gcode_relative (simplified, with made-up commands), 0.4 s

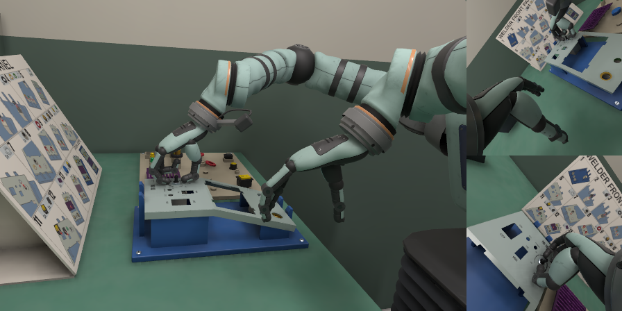R 672 -126 60, 0 0 -100, 98 20 0, 9, tips 14 24 90, 15 54 91, 5 37 60. L 504 57 97, 4 0 -100, -100 7 -4, 81, tips 13 10 103, 17 -88 105, 3 -88 105. Base. Camera 661 447 294, -15 -94 -29, -99 13 7

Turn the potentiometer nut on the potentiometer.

T1 G91 G1 X1.6 Y1.0 Z-0.1 A-0.2 B-0.4 C38.3 S9.1
T1 M100 (middle) 0.0 0.0 1.8
T2 G91 G1 X0.1 Y-0.3 Z0.0
